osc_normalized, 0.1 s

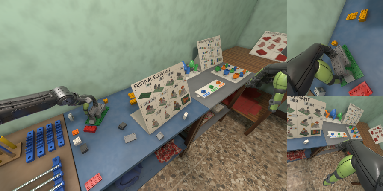R 451 -308 356, -1 0 -100, 100 1 -1, 96, tips 15 -12 123, 21 106 124, 4 106 125, -13 107 122, -28 104 102. L 521 395 84, 0 0 -100, -100 2 0, 59, tips 15 -9 125, 24 -83 126, 6 -83 125, -10 -43 56, -22 -42 51. Base. Camera 106 15 597, 75 13 -65, 17 -99 0

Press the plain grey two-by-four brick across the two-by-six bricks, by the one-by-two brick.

[0.000, 0.000, 0.000, 0.000, 0.000, 0.000, -1.00, 0.000, 0.000, 0.000, 0.000, 0.000, 0.000, 0.000, 0.000, 0.000, 0.000, 0.000, 0.000, 0.000, 0.000, 0.000, 0.000, 0.000, 0.000, 0.000, 0.000, 0.000, 0.09, 0.000, 0.000, 0.000, 0.000, 0.000, 0.000, 0.000, 0.000, 0.000, 0.000, 0.000, 0.000, 0.000, 0.000, 0.000, 0.000, 0.000, 0.000]
